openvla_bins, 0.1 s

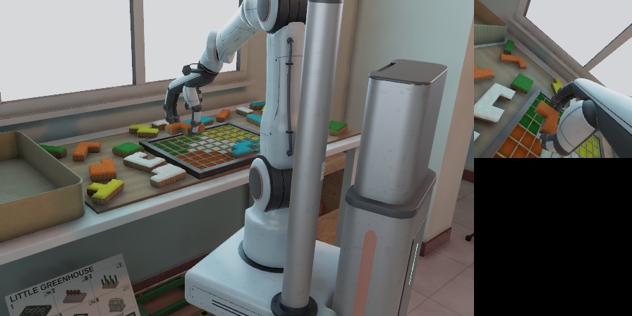R -163 -102 1496, -4 92 38, -72 -29 63, 63, tips 22 23 176, 34 107 178, 9 107 178, -14 60 79, -31 60 72. Base. Camera 570, 4 -93 -37

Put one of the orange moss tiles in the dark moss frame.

145 131 123 129 130 129 90 128 128 128 128 128 128 128 128 128 128 128 128 128 128 128 128 128 128
